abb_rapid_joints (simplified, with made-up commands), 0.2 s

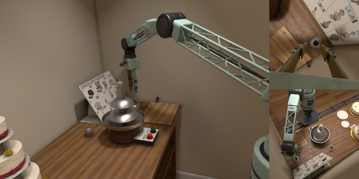R joints 37 64 46 0 71 97, 867 -641 155, -1 1 -100, 71 -71 -2, 65. Torso joints 103. Camera 286 709 665, 37 -87 -33, -93 -36 -7
MoveAbsJ [37.4,64.1,46.3,0.0,70.7,97.4], v10, fine, tool0;
g_MoveTo 64.7;
Set_torso [102.5];

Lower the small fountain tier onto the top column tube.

MoveAbsJ [37.7,65.6,46.2,-0.4,68.1,97.3], v150, fine, tool0;
